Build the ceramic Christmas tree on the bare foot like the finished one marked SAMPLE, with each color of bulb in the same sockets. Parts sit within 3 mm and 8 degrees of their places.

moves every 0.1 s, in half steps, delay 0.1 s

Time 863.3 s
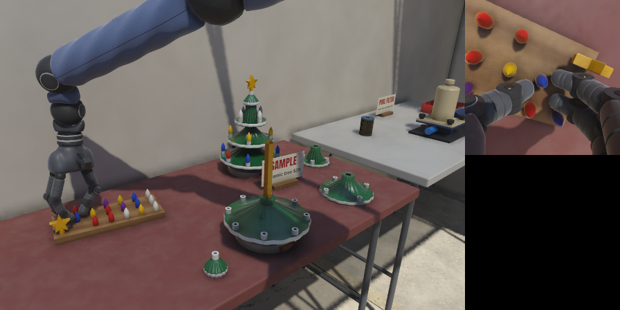C522 R397625452497599484432487428018t500479676i515519678m485520678e495492430

Rt500502500i500498500
Rt500504499i500496499m500497499
Rt500504499m500497499
Rt500506498i500495498m500495498
R504498496t500505499i500496499m500495499
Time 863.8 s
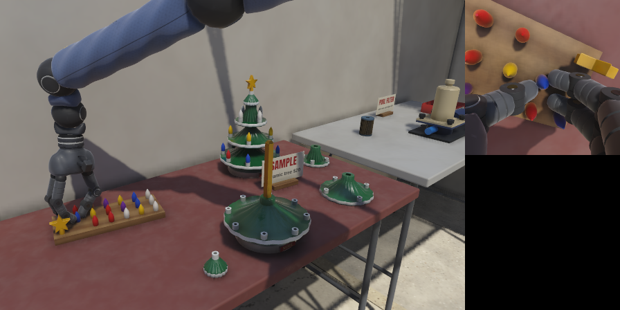C522 R397626452497599485432487428010t500484675i515515677m485516677e494494429

hold
R506492496i500495499
R504472496t500504499i500494498m500498500
R506448498
R520432501i500494498m500498500
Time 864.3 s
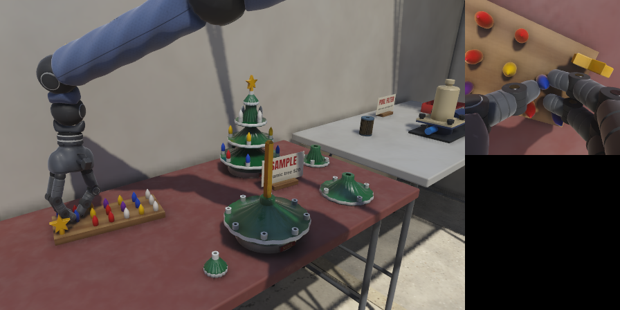C522 R397623452497599484432486428005t500486675i515515677m485512676e495493431

R540434501t500504499i500493498
R567448507e559462572
R591468509t500505499
R605478514t500505498i500493498m500499500
R611486514t500506498
